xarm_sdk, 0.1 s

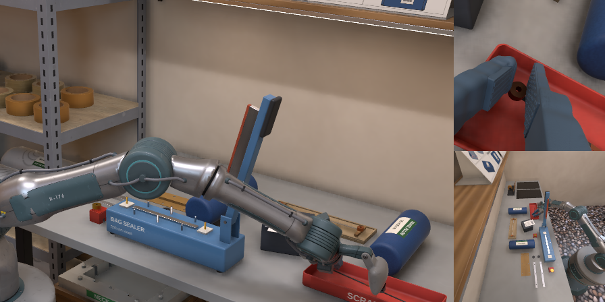R 366 -736 47, 79 -6 -61, -4 -100 4, 15. Base. Camera -1129 -912 854, 90 27 -34, 31 -95 4
arm.set_servo_cartesian([366.3, -736.2, 46.6, 176.2, -52.4, 0.5])
arm.set_gripper_position(143)
base.move(0.0, 0.0, 0.0)

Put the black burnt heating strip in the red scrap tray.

arm.set_servo_cartesian([366.8, -736.4, 30.9, 175.9, -52.3, 0.7])
arm.set_gripper_position(1)
